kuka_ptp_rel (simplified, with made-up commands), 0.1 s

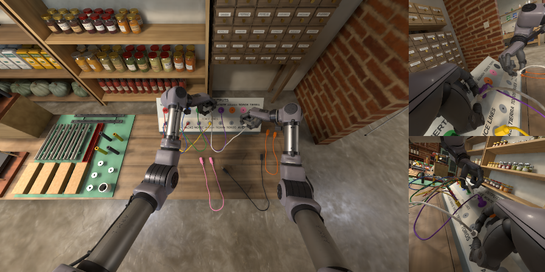R joints 36 16 74 69 -88 -39, 607 -213 916, -11 46 -88, 63 72 30, 3, tips 15 34 108, 22 58 109, 5 45 62, -12 43 55, -28 41 50. L joints 47 -14 63 42 -79 -34, 661 -35 965, -9 -47 -88, -61 72 -33, 3, tips 15 -34 109, 22 -57 109, 5 -46 62, -12 -43 55, -28 -41 51. Torso joints 444. Base. Head 0 63. Camera 223 0 1538, 45 0 -89, 0 -100 0

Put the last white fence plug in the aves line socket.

R: PTP_REL {A1 0.33, A2 -0.36, A3 -0.90, A4 -0.67, A5 0.38, A6 -0.47}
R: GRIP(0.0)
L: PTP_REL {A1 0.44, A2 0.11, A3 -1.29, A4 0.24, A5 0.52, A6 -0.38}
L: GRIP(0.0)
